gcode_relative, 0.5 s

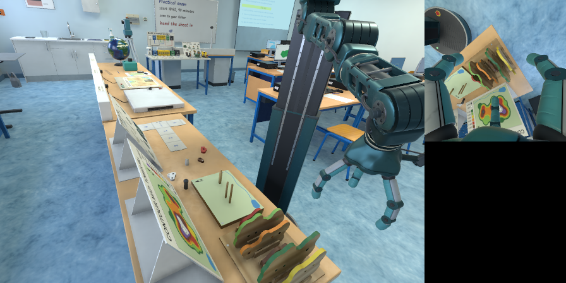R 551 248 1090, 1 -1 -100, 99 -10 1, 126, tips 0 -72 153, 62 36 153, -62 36 153. Base. Camera 1022 147 1407, -76 -43 -49, -53 85 7

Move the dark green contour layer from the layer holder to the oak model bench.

G91 G1 X14.7 Y-8.8 Z-20.1 A-1.3 B-2.6 C-14.8 S92.4
M100 (thumb) 0.0 10.7 0.0
M100 (index) -15.0 -9.1 -0.2
M100 (middle) 15.0 -9.1 -0.2
